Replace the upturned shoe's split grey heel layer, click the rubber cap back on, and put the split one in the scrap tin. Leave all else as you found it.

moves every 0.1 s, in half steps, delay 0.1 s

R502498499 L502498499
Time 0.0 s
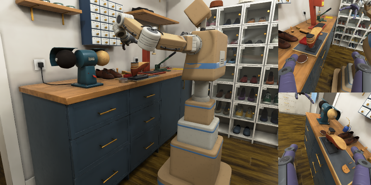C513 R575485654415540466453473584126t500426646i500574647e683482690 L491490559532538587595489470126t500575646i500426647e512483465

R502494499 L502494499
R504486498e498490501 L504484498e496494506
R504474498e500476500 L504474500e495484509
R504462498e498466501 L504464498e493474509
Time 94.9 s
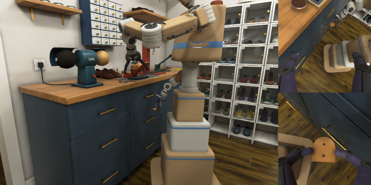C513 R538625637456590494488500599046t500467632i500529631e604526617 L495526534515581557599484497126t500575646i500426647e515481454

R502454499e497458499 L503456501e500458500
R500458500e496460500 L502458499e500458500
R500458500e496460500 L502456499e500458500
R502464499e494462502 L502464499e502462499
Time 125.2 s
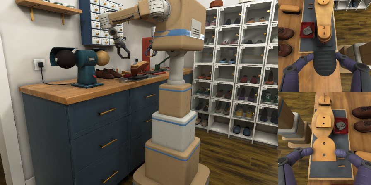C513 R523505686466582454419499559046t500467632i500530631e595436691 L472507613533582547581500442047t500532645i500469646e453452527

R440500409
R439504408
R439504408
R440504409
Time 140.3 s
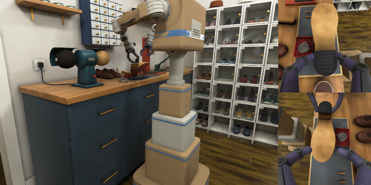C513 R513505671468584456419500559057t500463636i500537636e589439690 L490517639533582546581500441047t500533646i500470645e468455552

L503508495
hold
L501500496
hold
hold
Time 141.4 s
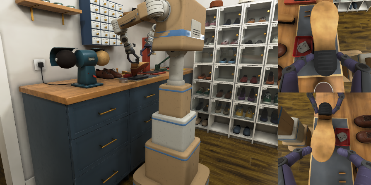C513 R513505671468584456419500559057t500463636i500537636e589439690 L490518639534582546581500441054t500537646i500467646e468455552

L498490489t500501500i500498500
L496484485i500497501
L492480483500498500500
L491480482
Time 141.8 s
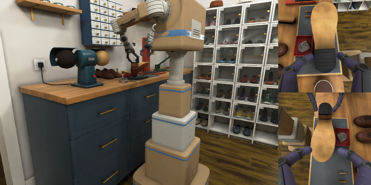C513 R513505671468584456419500559057t500463636i500537636e589439690 L489516637533582546581501441058t500538646i500464646e467455551

L492482483
L494484484
L498488489
hold
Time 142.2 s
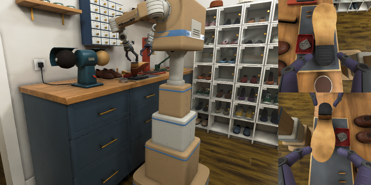C513 R513505671468584456419500559057t500463636i500537636e589439690 L487513634533582547581501442059t500538646i500463646e464454548

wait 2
Lt500488500i500512500
hold
Lt500488500i500512500
L501498496500498500500t500488500i500512500
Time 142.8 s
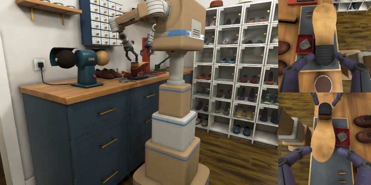C513 R513505671468584456419500559057t500463636i500537636e589439690 L487513634533582547581500442043t500530646i500470647e464454548

Lt500497499i500504499
Lt500488496i500518494
L502496494t500495500i500505500
Lt500497501i500502501
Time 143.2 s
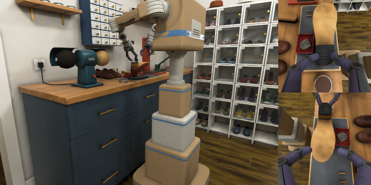C513 R513505671468584456419500559057t500463636i500537636e589439690 L487513634533582547582500442023t500521645i500481645e464454547

Lt500503501i500497502
Lt500490496i500515494
L502502497t500500501i500499500
L502508497501500498500t500494498i500508497
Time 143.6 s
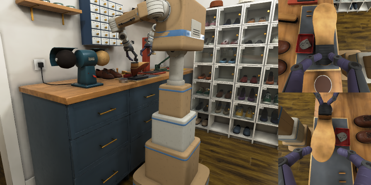C513 R513505671468584456419500559057t500463636i500537636e589439690 L487513634533582547582500442006t500513644i500490644e464454547

L502512497t500505502i500492503
L502514497t500503501
L502514497i500494503
L501518496t500504502i500496502
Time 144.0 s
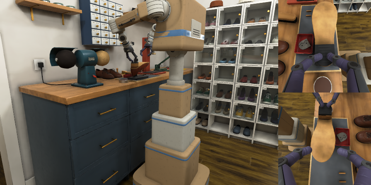C513 R513505671468584456419500559057t500463636i500537636e589439690 L487515634533581547582500442009t500513644i500487645e464455547

L501522496497500501500
L502528497t500505503i500495503
L502530497t500506503i500494503
Lt500505503i500495503
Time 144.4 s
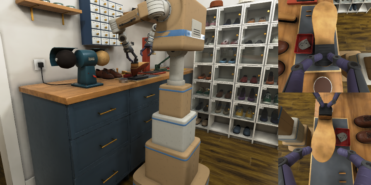C513 R514505671468584456419500559057t500463636i500537636e589439690 L487515634534581548582500442009t500514644i500488644e465456548

Lt500501501i500501500
Lt500497499i500506498
hold
L503526495t500502502i500501501
L501518496t500526509i500474509
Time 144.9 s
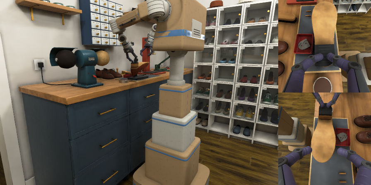C513 R513505671468584456419500559057t500463636i500537636e588439690 L487516634535581547581499442006t500513643i500491643e465456548

L499508497t500550507i500448507
L501496496t500559503i500437503
L506494494t500556495i500435495
L504490498t500521495i500447489e501488503
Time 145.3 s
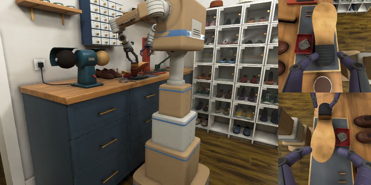C513 R513505671468584456419500559057t500463636i500537636e589439690 L487514634534582547581499442070t500552651i500466651e465455548

L503482495t500507498i500484495
Li500501501
Li500508503
hold
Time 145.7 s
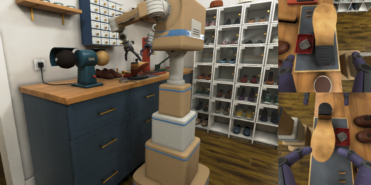C513 R513505671468584456419500559057t500463636i500537636e589439690 L487513634533582546582500442126t500575646i500420644e464453548

Li500503501
R502492497t500492508i500509510 L501492496
R502482497t500482509i500519510 L501482496
R501476496t500468508i500533508 L498472482
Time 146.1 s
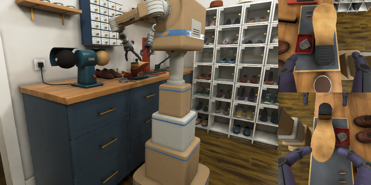C513 R513505671468584456419500559060t500462638i500538638e589439690 L487513634533582546582499442126t500575646i500426646e464453548

R501474496t500473504i500528503 L493466459
R502480494i500519500 L492468437
R502488494t500492500 L489474420
Rt500496499 L485478411
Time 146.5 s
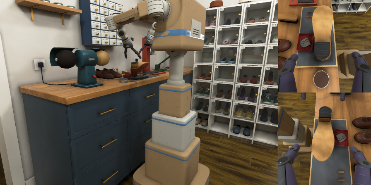C513 R513500671468584456419500559126t500429647i500572647e589437690 L486507627533582547582500442126t500575646i500426647e459452541

L484480410e464488421
L486482416e470482422
L489482423e479490431
R501498498 L492484437e486492445
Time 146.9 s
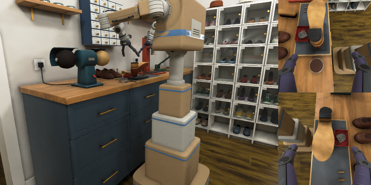C513 R513500671468584456419500559126t500425646i500574646e590437690 L482502607533582547582500443126t500575646i500426647e450451520

L493490457
L498494474
L501496488
hold
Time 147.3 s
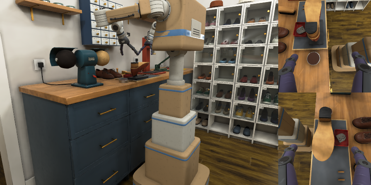C513 R513500671468584456419500559126t500425646i500574646e589436690 L480500599533582547582500442126t500575646i500426647e449450514

hold
hold
hold
L501498498
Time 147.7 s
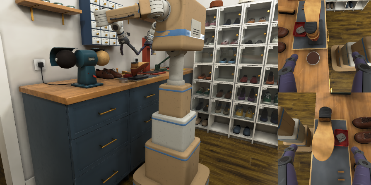C513 R513500671468584456419500559126t500425646i500574646e589436690 L480500599533582546582500442126t500575646i500426647e449450514

hold
hold
hold
hold
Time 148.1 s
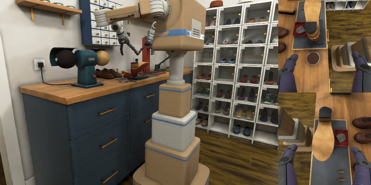C513 R513500671468584456419500559126t500425646i500574646e589436690 L480500599533582546582499442126t500575646i500426647e449450515

done
